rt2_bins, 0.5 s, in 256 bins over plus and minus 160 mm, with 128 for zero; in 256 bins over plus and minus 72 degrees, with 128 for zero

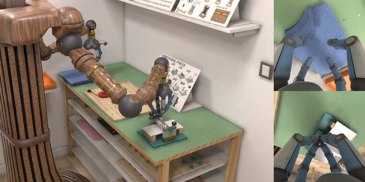R 526 -433 118, 0 1 -100, -42 -91 -1, 20, tips 0 -20 179, 21 0 179, 0 20 179, -19 1 179. L 665 507 137, 0 0 -100, 0 -100 0, 70, tips 0 45 179, 45 0 179, 0 -45 179, -45 0 179. Base. Camera -706 -1751 1030, 57 71 -40, 78 -62 1

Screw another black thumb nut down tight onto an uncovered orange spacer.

0 128 128 128 128 128 139 228 128 119 133 140 129 134 127 139 134 116 128 134 128 128 128 128 128 128 164 128 128 128 128 128 128 128 128 128 128 128 128 128 128 128
